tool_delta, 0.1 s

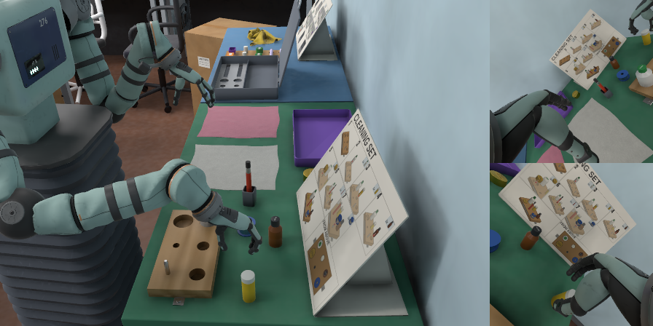R -42 653 682, 0 100 0, 100 0 -7, 44, tips 13 11 104, 20 68 105, 5 67 106. L -163 508 1096, 0 100 0, -99 0 16, 81, tips 13 10 103, 18 -89 104, 3 -90 105. Base. Camera 763, -2 54 84, 100 4 0

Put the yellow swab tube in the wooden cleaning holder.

R468517505500500500500t500500500i500500500m500500500 L500500500
